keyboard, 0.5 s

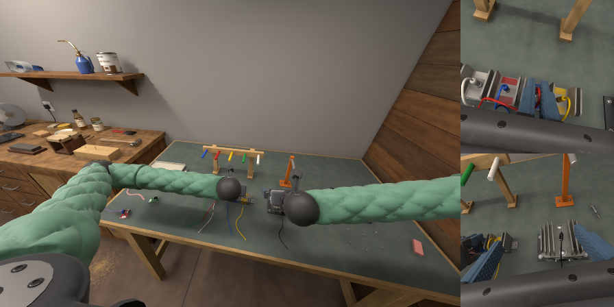R 196 466 430, 5 58 81, 100 0 -6, 110. L 25 551 527, 14 72 68, 98 0 -20, 8. Camera 619, 0 55 84, 100 0 0

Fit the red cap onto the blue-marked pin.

R> a1 f1 w1 L> a1 f6 s1 x8
